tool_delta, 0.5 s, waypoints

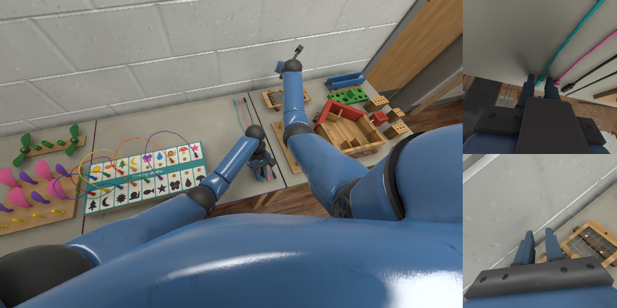R 266 598 800, 10 60 80, 96 16 -24, 23. L 135 750 270, 20 87 -45, 91 0 41, 23. Base. Camera 768, 0 89 46, 100 0 0

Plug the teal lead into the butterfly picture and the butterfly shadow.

R500500500 L501500502500500500477 B500500500
